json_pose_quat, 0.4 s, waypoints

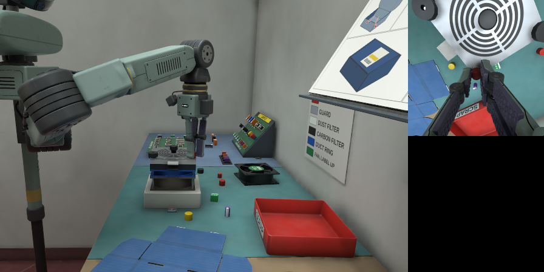R 621 -72 156, 0 -1 -100, 57 82 -1, 14. Base. Camera 592 -880 366, 7 98 -21, 100 -6 3
{"arm": {"position": [0.621, -0.072, 0.156], "rotation": [0.000, 0.300, 0.954, -0.003], "gripper": 0.014}, "base": [0.000, 0.000, 0.000]}

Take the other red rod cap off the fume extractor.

{"arm": {"position": [0.632, -0.070, 0.182], "rotation": [0.001, 0.321, 0.947, -0.001], "gripper": 0.008}}
